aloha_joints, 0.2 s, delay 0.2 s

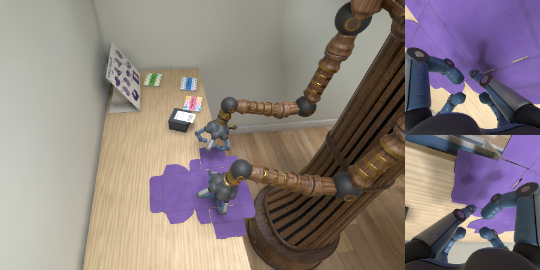R joints 32 0 -33 103 8 -84 -60, 625 -194 55, 32 14 -94, 43 86 28, 15, tips 0 0 179, 35 0 132, 0 35 132, -34 0 132. L joints 10 7 -23 95 8 -83 24, 658 93 53, 29 -17 -94, -95 -18 -26, 15, tips 0 1 179, 35 0 132, 0 -34 132, -34 0 132. Torso joints 560. Base. Camera 846 663 1107, -14 -67 -73, -99 16 5
[0.167, 0.120, -0.410, 1.663, 0.139, -1.442, 0.411, 0.08, 0.000, 0.001, 0.179, 0.035, 0.000, 0.132, 0.000, -0.034, 0.132, -0.034, 0.000, 0.132, 0.559, -0.006, -0.574, 1.798, 0.133, -1.459, -1.049, 0.08, 0.000, 0.000, 0.179, 0.035, 0.000, 0.132, 0.000, 0.035, 0.132, -0.034, 0.000, 0.132, 0.560, 0.000, 0.000, 0.000]

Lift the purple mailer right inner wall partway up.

[0.169, 0.055, -0.425, 1.697, 0.210, -1.304, 0.141, 0.08, 0.000, 0.001, 0.179, 0.035, 0.000, 0.132, 0.000, -0.034, 0.132, -0.035, 0.000, 0.132, 0.622, -0.130, -0.482, 1.876, 0.237, -1.414, -1.236, 0.08, 0.000, -0.001, 0.179, 0.035, 0.000, 0.132, 0.000, 0.034, 0.133, -0.034, 0.000, 0.132, 0.560, 0.000, 0.000, 0.000]
